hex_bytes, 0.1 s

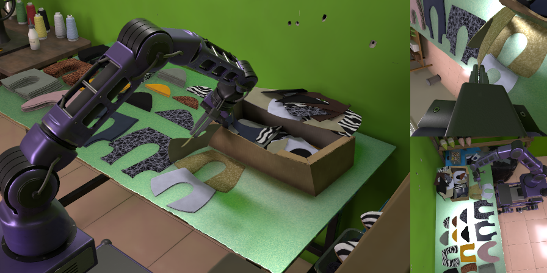R -30 792 1231, -51 84 19, 77 55 -33, 2. Camera 943, 0 55 84, 100 0 0

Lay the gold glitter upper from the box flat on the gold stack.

7D190782B7E17F5815FF8
